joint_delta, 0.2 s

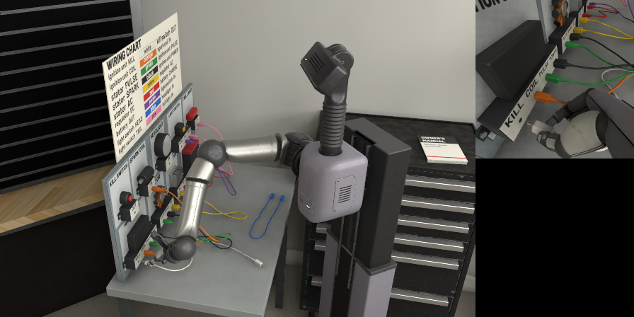R joints 101 10 36 79 81 77 42, 574 -175 57, 71 -29 -64, -58 -76 -30, 2, tips 14 30 104, 13 51 105, 6 38 53, -8 36 47. Torso joints 789. Base. Camera 809 1054 1122, -35 -80 -49, -91 40 -1

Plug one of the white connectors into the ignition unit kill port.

R498504496499496496499498t501508497i501492497m500500500r500500500 B500500500
